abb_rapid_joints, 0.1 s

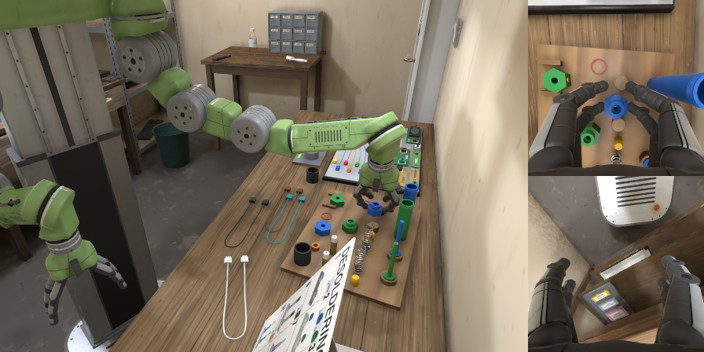R joints -15 -55 55 112 122 146 51, 273 -145 794, 0 0 -100, 9 100 0, 126, tips 18 -74 147, 18 74 147, -18 74 147, -18 -74 147. L joints 25 43 23 37 116 125 -51, 585 526 863, -12 32 -94, 93 37 1, 23, tips 18 21 147, 18 -19 146, -18 -24 147, -18 25 148. Torso joints 645. Base. Camera 959 -232 1427, -63 58 -51, 69 72 -3
T_ROB_R: MoveAbsJ [-14.8,-54.5,55.0,111.5,121.6,146.1,51.2], vmax, fine, tool0;
T_ROB_R: g_MoveTo 126.1;
T_ROB_R: Set_thumb [18.4,-73.8,146.7];
T_ROB_R: Set_index [18.4,73.7,146.7];
T_ROB_R: Set_middle [-18.4,73.7,146.7];
T_ROB_R: Set_ring [-18.4,-73.6,146.7];
T_ROB_L: MoveAbsJ [25.0,42.6,23.2,36.6,116.2,124.7,-50.8], vmax, fine, tool0;
T_ROB_L: g_MoveTo 23.3;
T_ROB_L: Set_thumb [18.4,20.6,146.6];
T_ROB_L: Set_index [18.4,-18.8,146.1];
T_ROB_L: Set_middle [-18.4,-24.1,147.1];
T_ROB_L: Set_ring [-18.4,24.7,147.7];
Set_torso [644.6];
Set_base [0.0,0.0,0.0];

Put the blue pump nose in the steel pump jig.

T_ROB_R: MoveAbsJ [-14.9,-54.6,55.0,111.6,121.6,146.1,51.2], vmax, fine, tool0;
T_ROB_L: MoveAbsJ [27.7,35.6,33.0,39.6,112.1,131.1,-61.3], vmax, fine, tool0;
T_ROB_L: g_MoveTo 25.3;
T_ROB_L: Set_thumb [18.4,21.4,146.8];
T_ROB_L: Set_index [18.4,-20.5,146.5];
T_ROB_L: Set_middle [-18.4,-19.9,146.3];
T_ROB_L: Set_ring [-18.4,17.7,146.7];
Set_base [-0.1,0.1,0.0];
